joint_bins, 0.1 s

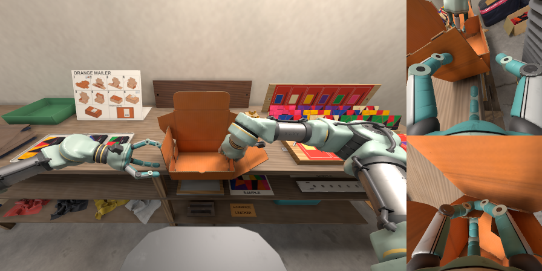R joints 91 33 -87 121 -153 111 81, 520 -109 43, 49 1 -87, -76 49 -43, 0, tips 0 -5 145, 5 3 145, -9 4 146. L joints 73 70 -79 114 -49 49 -172, 438 165 83, 12 -92 -36, -99 -13 2, 89, tips 0 53 146, 46 -27 147, -46 -26 146. Torso joints 253. Base. Head 0 37. Camera 111 2 453, 79 0 -61, 0 -100 0

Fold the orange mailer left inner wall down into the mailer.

128 128 128 128 128 128 128 80 128 128 128 128 128 128 128 128 128 127 129 126 141 110 106 155 162 128 128 128 128 128 128 128 128 128 129 128 128 128 128 128
